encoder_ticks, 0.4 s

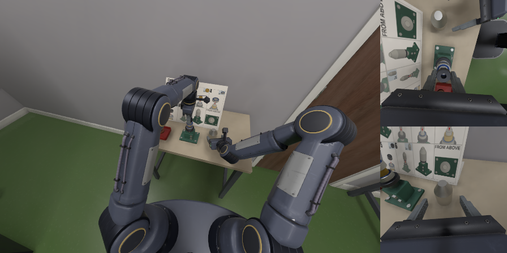R joints 3 45 16 125 19 -45 138, 532 -87 67, 80 20 -56, 24 -97 0, 80. L joints -34 49 -30 66 3 73 96, 566 75 173, 0 0 -100, -99 11 0, 34. Torso joints 480. Base. Head 7 48. Camera 52 9 692, 66 8 -75, 12 -99 0
2086,2558,2228,3471,2262,1532,3620,80,1655,2610,1712,2801,2077,2879,3140,34,480,0,0,2048,2127,2597

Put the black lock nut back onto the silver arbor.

2086,2558,2228,3471,2262,1532,3620,80,1660,2619,1714,2816,2079,2855,3139,23,480,0,0,2048,2128,2597
